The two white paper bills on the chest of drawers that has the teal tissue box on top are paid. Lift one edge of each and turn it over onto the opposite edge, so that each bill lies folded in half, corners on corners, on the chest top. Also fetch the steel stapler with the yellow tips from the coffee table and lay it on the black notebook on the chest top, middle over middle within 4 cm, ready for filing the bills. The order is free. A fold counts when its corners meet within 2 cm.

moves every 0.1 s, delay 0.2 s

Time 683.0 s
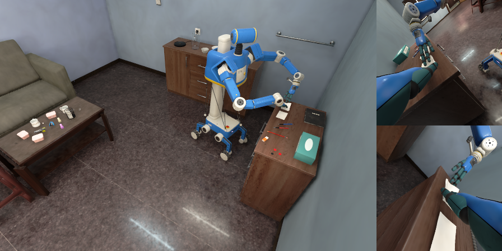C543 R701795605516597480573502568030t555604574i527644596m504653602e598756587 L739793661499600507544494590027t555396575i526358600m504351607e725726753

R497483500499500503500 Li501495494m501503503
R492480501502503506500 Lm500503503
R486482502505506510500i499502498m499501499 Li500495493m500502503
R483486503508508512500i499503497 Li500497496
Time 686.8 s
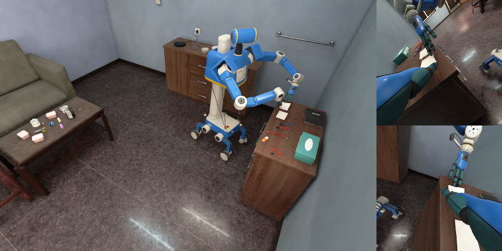C543 R684786616474596503583521552029t555604574i527643597m504654601e599752585 L738795661499600505544496590029t555396575i526359600m504346602e725727753

R502495508
hold
hold
Lm500509509
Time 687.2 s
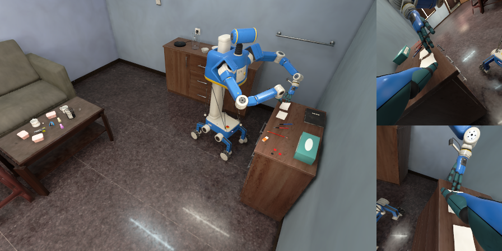C543 R685782619474596503583521551029t555604574i527643597m504653602e601750585 L738795661499600505544496590029t555396575i526359600m504346602e725727753

hold
R500500500
R501505500
R502510500
R503514500
R503515500
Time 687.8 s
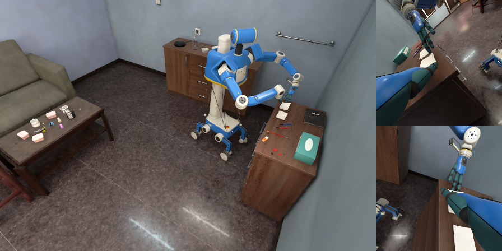C543 R685783619474596503583521551029t555604574i527643597m504653602e601750585 L738795661499600505544496590029t555396575i526359600m504347602e725727753

R502514499
R501511499 L500502502
L501496504
L503489508
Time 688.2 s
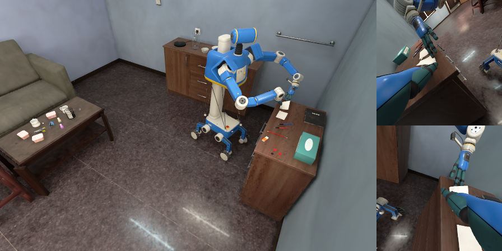C543 R686789619474596503583521552029t555604574i527643597m505653602e601753586 L738795661499600505544496590029t555396575i526359600m504347602e725727753

Rm498499502 L507485513
L509483517m501503503
Rm498497503 L507480515m500495495
R498500500m498496504 L502479511m500492492
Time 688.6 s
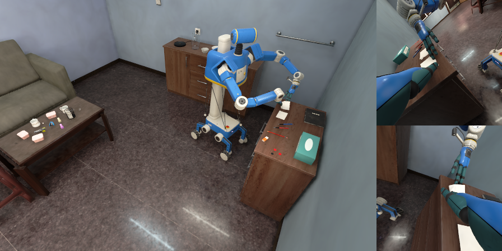C543 R687790619475597504583519552030t555604574i527643597m506655600e601754587 L740792664499600507544494589025t555396575i526359600m504354610e725725755

R498493499 L500482506
R496485498m498496505 L500486503
R493477496 L499492502
R489475494m501500500e495487491
